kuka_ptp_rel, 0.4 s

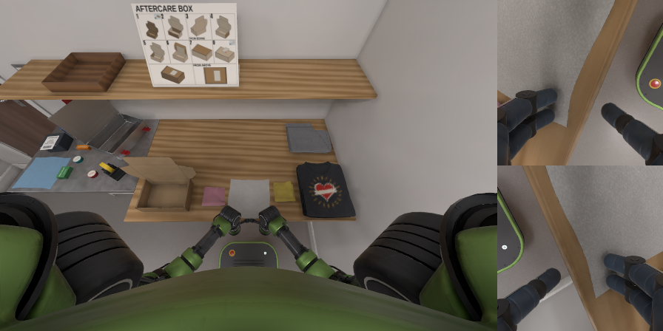R joints -35 -20 94 11 -84 46, 299 -97 2, 42 -9 -90, 88 -22 43, 44, tips 0 -28 146, 12 32 146, -12 33 147. L joints -37 -19 94 11 -84 48, 299 87 2, 42 10 -90, -87 -22 -43, 45, tips 0 30 145, 12 -31 146, -12 -33 147. Torso joints 786. Base. Head 0 60. Camera 97 0 975, 50 0 -87, 0 -100 0

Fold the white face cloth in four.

R: PTP_REL {A1 -12.89, A2 -3.45, A3 -0.94, A4 -10.18, A5 12.27, A6 15.31}
R: GRIP(27.9)
R: SET_thumb({thumb_x 0.0, thumb_y 3.8, thumb_z 0.0})
R: SET_index({index_x 0.0, index_y -9.7, index_z 0.5})
R: SET_middle({middle_x 0.0, middle_y -9.9, middle_z 0.2})
L: PTP_REL {A1 -12.29, A2 -3.09, A3 -1.00, A4 -9.97, A5 11.39, A6 14.87}
L: GRIP(35.0)
L: SET_thumb({thumb_x 0.0, thumb_y -4.7, thumb_z 0.0})
L: SET_index({index_x 0.0, index_y 9.5, index_z 0.1})
